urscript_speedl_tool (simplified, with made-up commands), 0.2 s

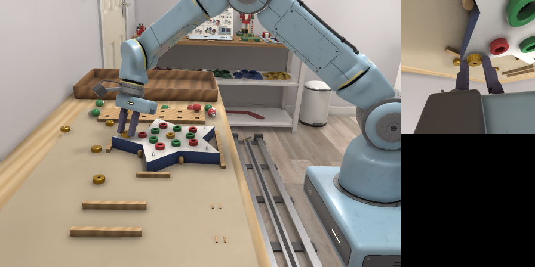R -188 356 872, -19 93 -32, 86 0 -51, 23. Base. Camera 1181, 1 38 92, 100 -3 0

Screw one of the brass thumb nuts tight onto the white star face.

speedl(in_tool([0.019, 0.007, -0.010, 0.75, 0.02, 1.94]), a=5)
rq_move(255)
set_base([0.000, 0.000, 0.00])
